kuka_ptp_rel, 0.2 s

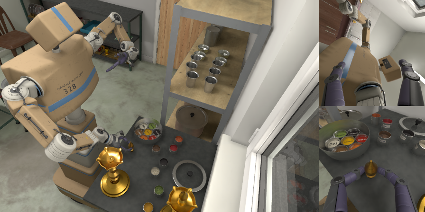R joints 74 21 -129 101 6 -44 -173, 427 -48 53, 58 45 -67, 61 -79 0, 26, tips 0 -24 145, 0 19 145. L joints 52 102 -93 131 18 71 -84, 181 237 407, -7 -97 21, 51 15 85, 126, tips 0 75 146, 0 -74 147. Torso joints 570. Base. Camera 780 -674 1119, -21 68 -70, 93 36 7

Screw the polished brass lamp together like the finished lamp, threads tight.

R: PTP_REL {A1 1.65, A2 0.92, A3 1.09, A4 2.54, A5 -2.40, A6 -0.93, A7 1.26}
R: GRIP(11.7)
L: PTP_REL {A1 -0.01, A2 0.03, A3 0.00, A4 0.04, A5 -0.03, A6 -0.01, A7 -0.05}
